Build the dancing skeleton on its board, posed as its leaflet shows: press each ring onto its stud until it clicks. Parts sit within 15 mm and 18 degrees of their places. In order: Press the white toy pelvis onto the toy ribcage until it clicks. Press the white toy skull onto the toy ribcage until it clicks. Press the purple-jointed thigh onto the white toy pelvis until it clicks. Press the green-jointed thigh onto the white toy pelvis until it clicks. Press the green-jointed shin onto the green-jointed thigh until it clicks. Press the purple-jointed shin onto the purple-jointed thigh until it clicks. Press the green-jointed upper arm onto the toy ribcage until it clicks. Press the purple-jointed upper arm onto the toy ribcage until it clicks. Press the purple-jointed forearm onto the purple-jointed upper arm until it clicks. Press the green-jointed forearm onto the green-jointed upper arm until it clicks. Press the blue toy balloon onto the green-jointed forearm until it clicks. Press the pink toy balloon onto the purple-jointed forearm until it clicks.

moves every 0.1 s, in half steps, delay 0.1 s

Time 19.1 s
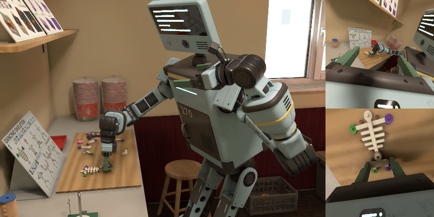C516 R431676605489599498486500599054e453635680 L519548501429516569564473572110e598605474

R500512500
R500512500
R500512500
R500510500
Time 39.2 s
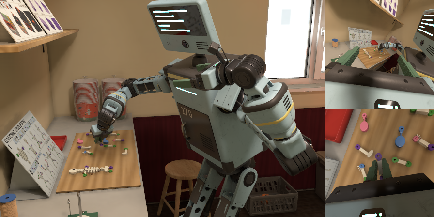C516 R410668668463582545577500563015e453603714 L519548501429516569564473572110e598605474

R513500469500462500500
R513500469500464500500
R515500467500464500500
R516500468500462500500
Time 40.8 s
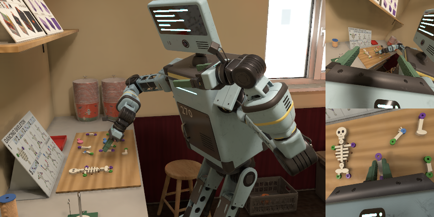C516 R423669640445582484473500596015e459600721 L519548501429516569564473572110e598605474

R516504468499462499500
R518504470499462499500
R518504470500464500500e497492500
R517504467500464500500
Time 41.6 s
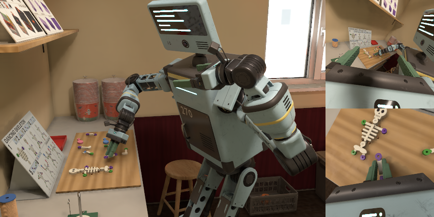C516 R431671625462582457425500566015e459598721 L519548501429516569564473572110e598605474

R512508478499466499500
R509510484500472500500
R507506490500484500500
hold
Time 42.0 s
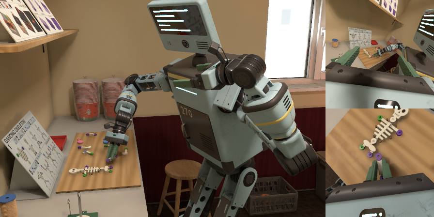C516 R434673621474582449411500546015e458598720 L519548501429516569564473572110e598605474

hold
hold
R511502483501500501500
R522502465
R519506466e477512470
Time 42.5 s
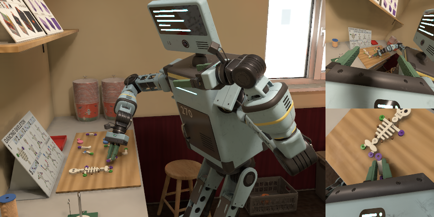C516 R435673620474582449411500546015e457599719 L519548501429516569564473572110e598605474

R514508477501500499500e482508478
R505510489
R503510497
R500512500
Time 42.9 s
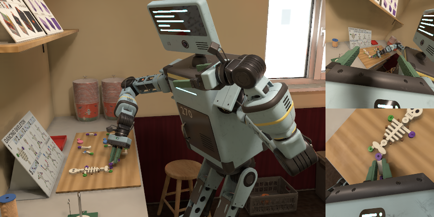C516 R438675614474583450411500546015e453602714 L519548501429516569564473572110e598605474

R500512500
R500512500
R500512500
R500510500
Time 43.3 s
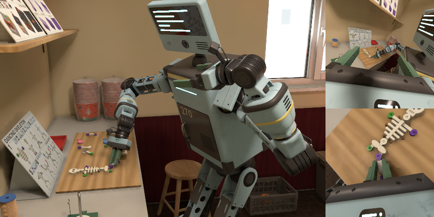C516 R438677614474582450411500546015e453603714 L519548501429516569564473572110e598605474

R500510500501500499509
R500506500501500499500
R501502501500500500500
R501498501
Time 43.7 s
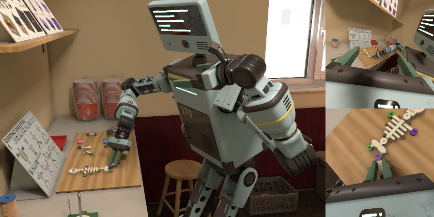C516 R438678614474582449411500546016e454603714 L519548501429516569564473572110e598605474

hold
R500496500
hold
hold
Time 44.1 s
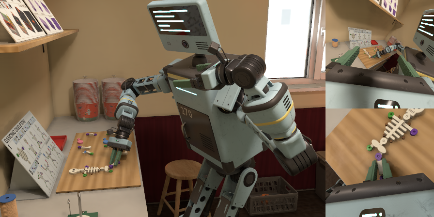C516 R438677614474582449411500546016e454603714 L519548501429516569564473572110e598605474

hold
R500502500
R500502500500500500514
R500502500500500500512
hold
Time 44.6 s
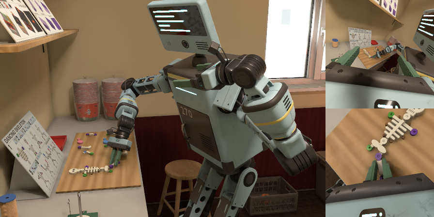C516 R438677614474582449411500546021e454603714 L519548501429516569564473572110e598605474

hold
R500496500
R500480500
R499462504
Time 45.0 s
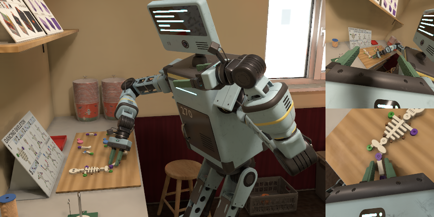C516 R438677614474582449411500546028e454603714 L519548501429516569564473572110e598605474

R496460521499506501505
R493468545499514501504
R491476568499520501500
R488482582499522501500
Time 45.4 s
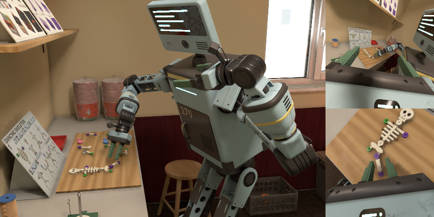C516 R437669619471581450413500550032e457599720 L519548501429516569564473572110e598605474

R487486595497522500500
R486488602496522502503
R485490604497522503500
R485490604499522501500
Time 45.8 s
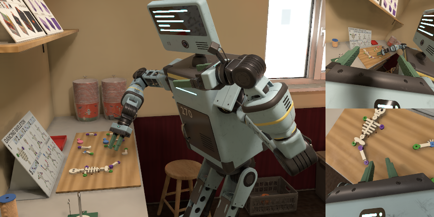C516 R434666639462580454423500564035e472590733 L519548501429516569564473572110e598605474

R486492605499524501500e577460537
R486496605497524503500e577464532
R485498604497522503500
R485500607499522501500
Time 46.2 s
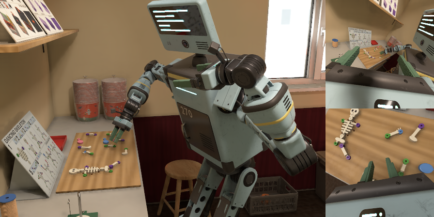C516 R431664662453578460436500576035e489581742 L519548501429516569564473572110e598605474

R485498604500522503500
R487502604500522503500
R486504605499524501500e554490510
R486506605499524501500
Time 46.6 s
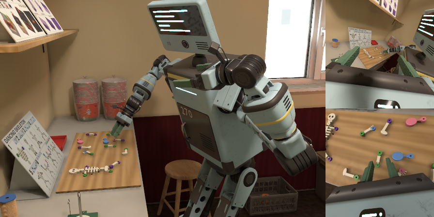C516 R428664685445577468449500586035e501574745 L519548501429516569564473572110e598605474

R486508605499522504500
R486512605499522504500
R486512597500522503500
R487514589500524503500
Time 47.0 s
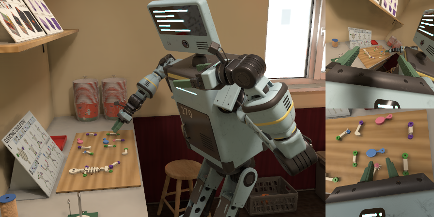C516 R425666708439576477465500594035e510573746 L519548501429516569564473572110e598605474

R491520574500522503500
R493522557500516503500
R497514530500510500500
R499504507500504500500
